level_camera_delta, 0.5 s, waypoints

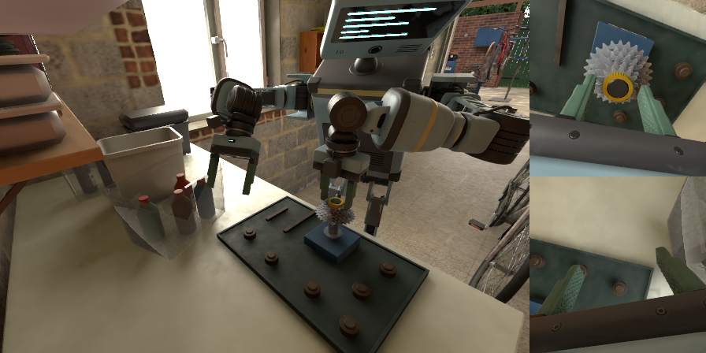R -102 290 510, -23 83 -51, -92 0 40, 90. L 156 327 492, 0 100 0, 73 0 -69, 52. Base. Camera 480, -2 46 89, 100 5 0

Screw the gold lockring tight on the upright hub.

R500500499500500500500 L505470505500499500515 B500500500
